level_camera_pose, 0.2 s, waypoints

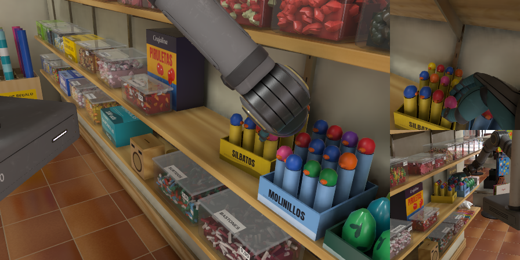R 143 246 553, -18 79 59, 84 -19 51, 28, tips 13 19 105, 18 59 106, 3 59 105. Camera 1025, 1 40 91, 100 -2 0
R536561388482579559584481551028t500500500i500500500m500500500

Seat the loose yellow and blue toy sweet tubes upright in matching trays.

R536561388482579559584481551029
